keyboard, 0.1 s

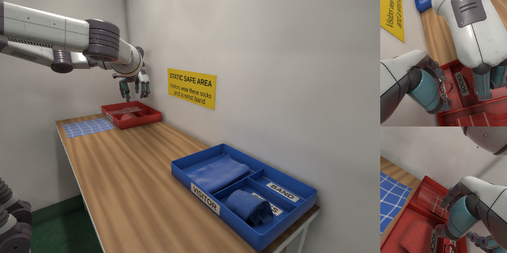R -406 303 1300, -4 98 19, -51 -18 84, 47, tips 21 24 153, 30 92 155, 6 92 155. L -334 292 1375, -25 95 19, -67 -32 67, 47, tips 21 -25 153, 30 -92 155, 6 -92 155. Base. Camera 477, 0 36 93, 100 -1 0

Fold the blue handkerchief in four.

L> x1 B -1 -15 0.0
